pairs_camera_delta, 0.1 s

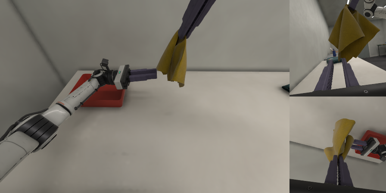R 109 -176 313, -8 19 98, -99 10 -10, 4. L 41 -101 506, 99 -7 -13, -5 71 -71, 26. Base. Head 0 45. Camera 1304, 0 -71 -71

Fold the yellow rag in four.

R: position x=+0 y=+0 z=+0 grip=+2 | L: position x=+13 y=+2 z=-3 | base forward=+0 left=+0 turn_left=+0.0 | head pan=-0.1 tilt=+0.0
